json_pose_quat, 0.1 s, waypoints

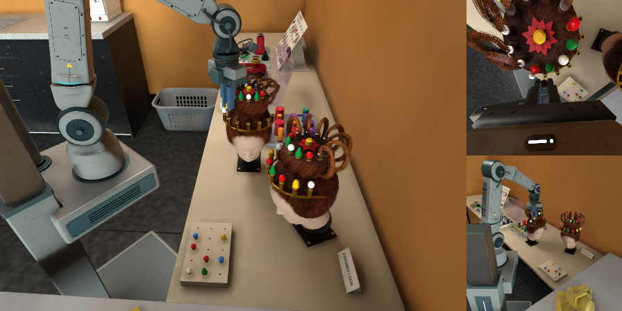R 376 -239 267, 0 0 -100, -10 -99 0, 13. Base. Camera -176 -779 674, 57 55 -61, 68 -74 -2
{"arm": {"position": [0.376, -0.239, 0.267], "rotation": [0.002, -0.999, 0.050, -0.001], "gripper": 0.013}, "base": [0.000, 0.000, 0.000]}

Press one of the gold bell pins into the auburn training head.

{"arm": {"position": [0.375, -0.240, 0.260], "gripper": 0.000}, "base": [0.000, 0.000, -0.001]}
